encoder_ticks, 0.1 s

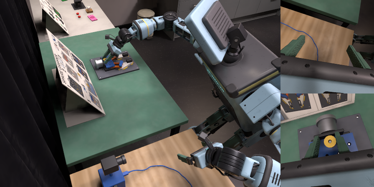R joints 136 69 -115 82 -88 36 5, 663 -505 66, 70 10 -71, 14 -99 1, 40. L joints 67 88 -22 121 127 -70 136, 414 305 161, 18 -68 -71, -97 -26 0, 110. Torso joints 354. Base. Camera 740 712 938, -18 -69 -70, -97 24 1
3600,2835,742,2985,1052,2461,2109,40,2815,3048,1800,3423,3489,1248,3595,110,354,0,0,2048

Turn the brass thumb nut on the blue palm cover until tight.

3591,2843,755,2985,1091,2461,2064,36,2812,3054,1799,3422,3494,1252,3589,110,354,0,0,2049
